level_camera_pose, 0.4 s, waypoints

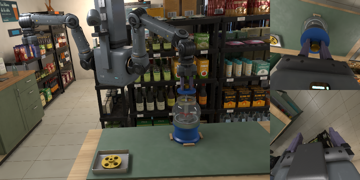R -689 207 1390, 0 100 0, -85 0 52, 94. L 249 392 1072, 0 100 0, 100 0 -4, 35. Base. Camera 716, -2 34 94, 100 7 0
R328552598500600500415500552094 L562598518500600500600500496035 B500500500

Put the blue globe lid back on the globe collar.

R328552597 L562600518500600500600500496024
